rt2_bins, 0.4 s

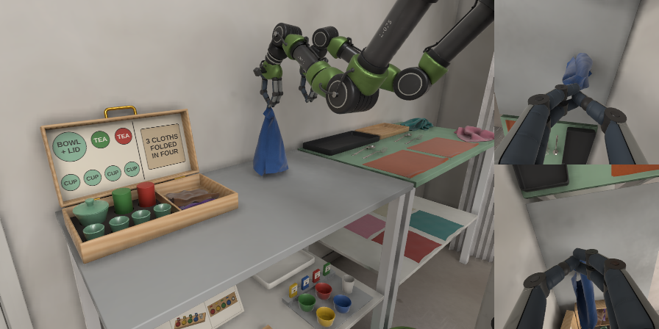R 669 -89 1132, 0 0 -100, -100 5 0, 0, tips 0 -4 144, 12 3 146, -12 4 146. L 668 119 1132, 0 0 -100, 100 6 0, 0, tips 0 2 144, 12 -4 147, -12 -2 146. Base. Camera -183 898 1290, 74 -58 -32, -62 -78 -1

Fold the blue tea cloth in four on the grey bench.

0 128 128 128 128 128 128 255 128 128 128 128 128 128 128 128 128 128 128 128 128 128 128 255 128 128 128 128 128 128 128 128 128 128 128 128
